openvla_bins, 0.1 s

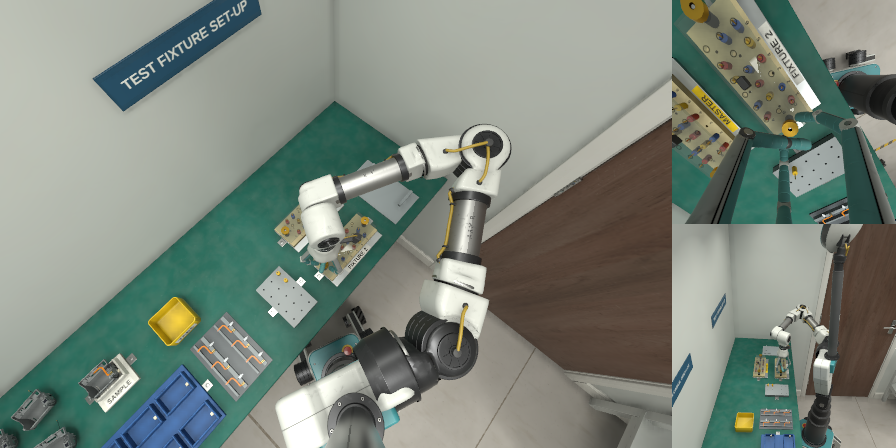R -32 111 892, -2 36 93, -31 89 -35, 46, tips 0 37 173, 22 14 200, -22 13 200. Base. Camera 938, 0 -36 -93

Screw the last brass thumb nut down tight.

128 127 123 128 127 126 68 128 128 128 128 128 128 128 128 128 128 128 128
